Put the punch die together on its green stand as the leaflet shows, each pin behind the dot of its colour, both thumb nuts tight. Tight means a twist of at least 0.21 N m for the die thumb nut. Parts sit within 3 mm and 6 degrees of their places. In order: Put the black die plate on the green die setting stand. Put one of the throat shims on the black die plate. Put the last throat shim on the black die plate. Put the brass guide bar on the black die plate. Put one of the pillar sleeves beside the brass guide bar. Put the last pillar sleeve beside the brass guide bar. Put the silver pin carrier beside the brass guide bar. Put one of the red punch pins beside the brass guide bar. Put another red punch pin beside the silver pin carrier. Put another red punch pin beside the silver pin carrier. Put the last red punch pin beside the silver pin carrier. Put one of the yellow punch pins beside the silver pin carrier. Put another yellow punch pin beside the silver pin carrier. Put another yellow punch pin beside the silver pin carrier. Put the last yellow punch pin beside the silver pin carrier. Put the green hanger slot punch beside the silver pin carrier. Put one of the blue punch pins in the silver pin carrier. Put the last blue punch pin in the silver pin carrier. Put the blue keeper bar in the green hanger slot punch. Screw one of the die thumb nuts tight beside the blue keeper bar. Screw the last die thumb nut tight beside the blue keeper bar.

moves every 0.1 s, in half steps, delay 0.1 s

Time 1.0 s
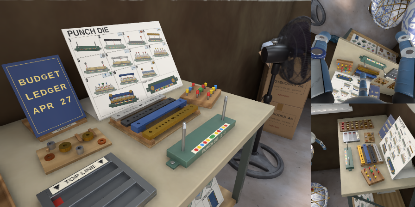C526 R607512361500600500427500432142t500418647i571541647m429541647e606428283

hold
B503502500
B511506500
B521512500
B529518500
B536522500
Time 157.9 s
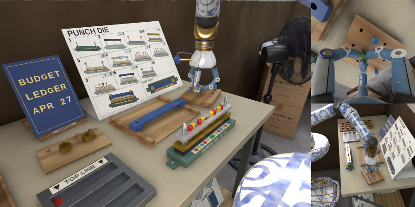C526 R539571420499600500550500587014t500485632i513508632m487508632e528474347

Rt500499500i499500500m501500500
R500500500500498500500t500501498i497499497m503498497
R500498500t500503498i494497496m505497496
R500490500t500503498
R500478500
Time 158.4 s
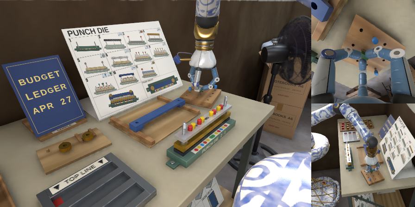C526 R539570420499600500549500587012t500487631i513506633m487506632e528474347

R500460500
R499444494500502500500
R496430472500506500500
R491428446500508500500m506499496
R486438422500510500500e480436426
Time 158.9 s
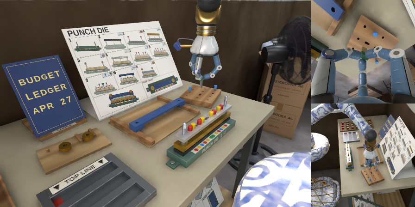C526 R539557417499600500552500586011t500487631i513506633m487506632e528467343

R483450405498512499500i494498496
R482462397498514499500m506499497
R484472394498514499500
R482480390498514499500
R481488388497514498500
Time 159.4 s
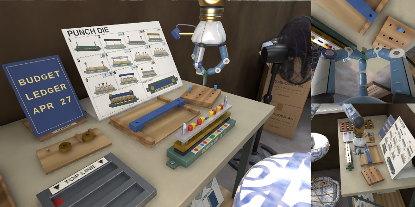C526 R534546391499600502561499579011t500487631i513506633m487506632e526449320

R482498390496512499500e512462414
R483508392496512499500i494499496
R485520406498510499500
R488530426498508499500t500501500
R493530452498506499500
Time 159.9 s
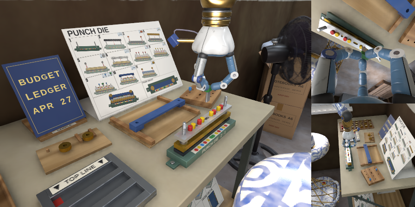C526 R530548364499600501569500572011t500488631i513506633m487506632e530438298

R496526475
R498516489
Rt500501499
hold
hold
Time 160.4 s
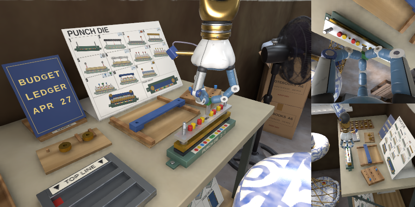C526 R529552359500600501571500570011t500488631i513506633m487506632e530438295

R500500500499502502500i493499496
R500504500496504505500
R502508501496506509500
R502510501
R500510500
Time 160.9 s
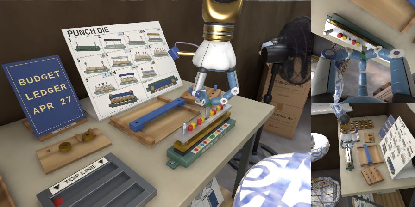C526 R529554359496600498573504568011t500488631i512506633m487506632e531438297

R500508500m507500496
R500506500
R500506500
R500506500
R500508500
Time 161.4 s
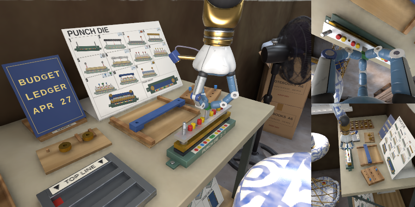C526 R529556359495600498573504568011t500488631i513506633m487506632e530439299

R500510500
R500510500
R500510500
R500510500
R500512500t500500501
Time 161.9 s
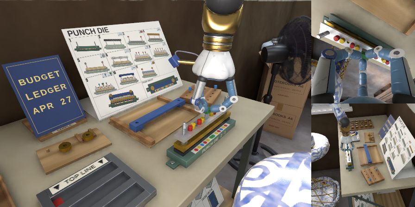C526 R529559359495600498573504568011t500488631i513506633m487506632e528440301

R500510500
R500510500
R500510500t500501498i495498496m505498496
R500508500
hold
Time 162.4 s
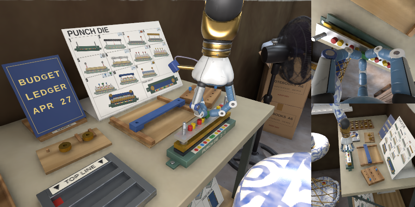C526 R529562359495600498573504568011t500488631i513506632m487506632e527441302

hold
Rt500501500i496499498m505499498
R500498500503500500500i498499499m502500499
Rt500499500i501500500m499500500
R500498500i501501500m499501500
R502490501t500497500i502501500m498501500
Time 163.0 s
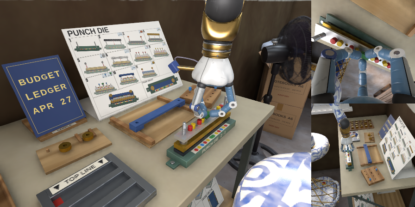C526 R529562359496600500573503568012t500487631i513506632m487506632e527441302

R502480504500498500500t500495500i503503500m497502500
R502478521498492499500t500496501m497502500
R501480543498486499500t500497501m498502500
R501488566500480500500
R502494578501474498500m500501501
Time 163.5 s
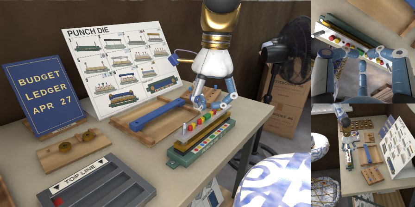C526 R529557363496600499569503572020t500482632i516509632m484508632e528441303

R502500584501470498500
R503504587501466498500
R504506585503464500500e491536563
R504508585503464500500e495538561
R502510584502464501500e501540563
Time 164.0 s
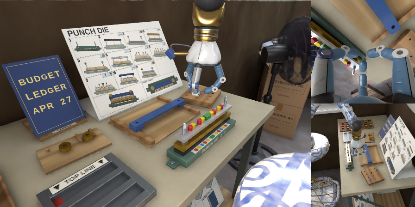C526 R530558385498600498546502589021t500481632i516509632m483509633e524450319

R502512584502464501500
R502514584504466501500
R502516584504466501500
R502518584503468500500
R503520580503470500500
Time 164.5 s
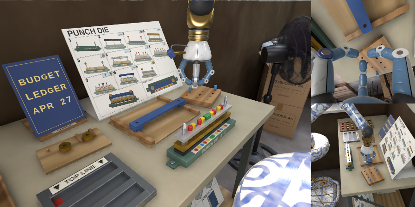C526 R531561408499600499514502599021t500481632i516509632m484509633e526462336

R502522571504474501500
R503520557504480501500
R500518540502486501500
R501516526502492501500
hold
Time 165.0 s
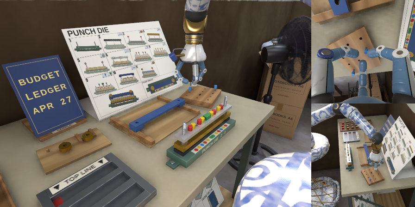C526 R531567425500600499493501600021t500481632i516509632m484509633e530475349

R500502503
hold
hold
R497512500t500505501i496498501m505498500
R497522500
